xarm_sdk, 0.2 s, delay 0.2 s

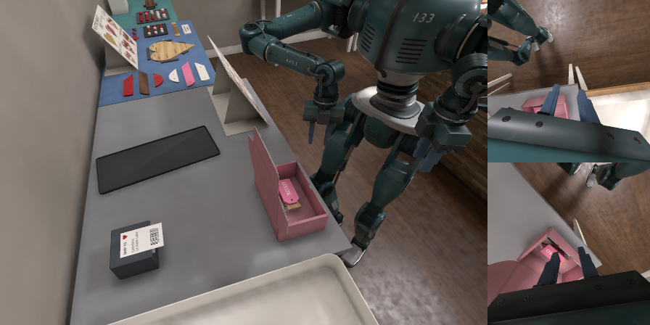R 355 -18 181, 13 10 -99, -64 76 -1, 35. L 338 255 287, 0 -2 -100, 70 71 -1, 34. Base. Camera 920 364 756, -41 -57 -71, -78 63 -5
right.set_servo_cartesian([354.5, -17.8, 180.6, -179.6, 9.7, -139.8])
right.set_gripper_position(273)
left.set_servo_cartesian([337.8, 255.3, 287.2, -179.5, 0.8, 135.4])
left.set_gripper_position(264)
base.move(0.0, 0.0, 0.0)

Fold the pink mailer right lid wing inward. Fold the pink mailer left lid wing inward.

right.set_servo_cartesian([354.5, -17.6, 180.6, -179.6, 9.7, -139.8])
left.set_servo_cartesian([337.7, 255.5, 287.2, -179.5, 0.8, 135.4])
base.move(0.2, 68.7, -7.9)
